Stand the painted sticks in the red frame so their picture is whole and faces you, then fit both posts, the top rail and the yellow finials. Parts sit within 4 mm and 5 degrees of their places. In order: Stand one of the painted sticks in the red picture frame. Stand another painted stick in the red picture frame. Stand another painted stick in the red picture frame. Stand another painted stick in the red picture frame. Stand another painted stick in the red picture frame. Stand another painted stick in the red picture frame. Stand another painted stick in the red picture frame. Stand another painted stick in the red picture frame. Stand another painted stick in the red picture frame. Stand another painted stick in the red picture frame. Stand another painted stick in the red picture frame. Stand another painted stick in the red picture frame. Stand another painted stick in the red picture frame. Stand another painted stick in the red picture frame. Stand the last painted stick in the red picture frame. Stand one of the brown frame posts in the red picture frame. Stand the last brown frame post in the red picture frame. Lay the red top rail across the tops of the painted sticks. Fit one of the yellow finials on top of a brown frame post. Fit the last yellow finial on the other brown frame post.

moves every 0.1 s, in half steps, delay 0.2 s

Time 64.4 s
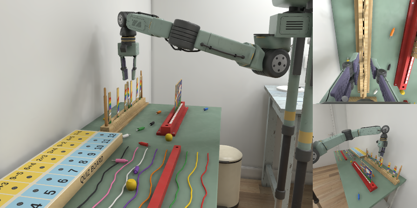C514 R469553592501600500598499479025e524506522

R500522500
hold
hold
hold
R500500500500500500475
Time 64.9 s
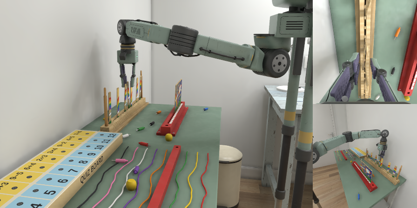C514 R468560592500600500598500479025e523511521

hold
hold
hold
hold
hold
hold
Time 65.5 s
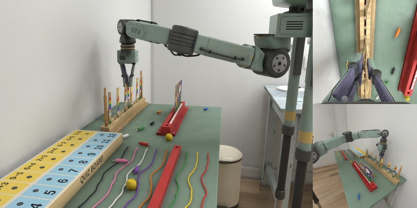C514 R468560592500600500598500479005e523511521

hold
R500498500
R500486500
R500470500e505480504
R503454499e506472505
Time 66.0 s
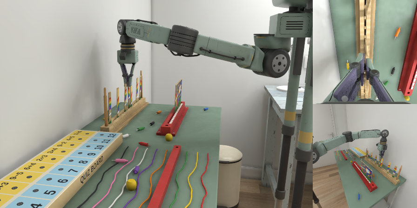C514 R468560592500600500598500479002e523510521

R511450494e507474499
R534466485e513482473
R557486471e521486446
R578496459e530488426
R586498452e535494419
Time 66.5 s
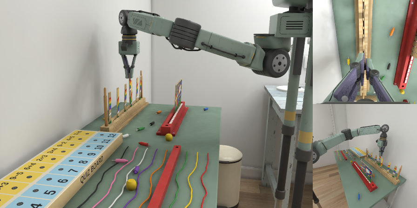C514 R472550591499600500598501479002e525505519

R590500449e539496421
R590502447e544494423
R590504447e547496427
R590502449e547502431
R589504455e549500437
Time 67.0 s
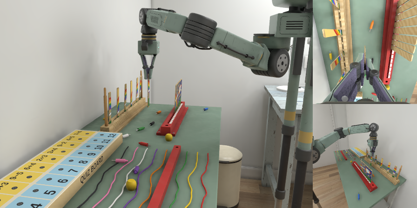C514 R494550578499600500598501479002e536502498

R587508463e547498445
R565508477
R543506489
R522504495
R507502499
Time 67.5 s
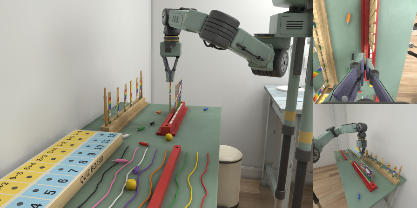C514 R516551567499600500598501479002e548502483

hold
hold
R501510503
R502520505
R502530505
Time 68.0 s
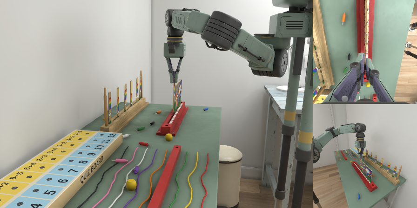C514 R519552566500600500598500479002e548502482

R502532501501500503500
R504530500502500505500
R505522498502500505500e509504489
R505512498
hold
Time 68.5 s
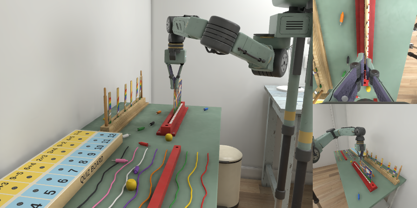C514 R520559567498600500598502479002e548506481

R500500500500500500500
hold
R500500500500500500510
R500500500500500500509
hold
hold
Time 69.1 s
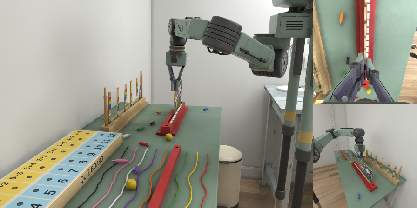C514 R520560567497600501598503479003e549506480

R500498500500500500510
R500484500
R499468502
R494456508
R489454519
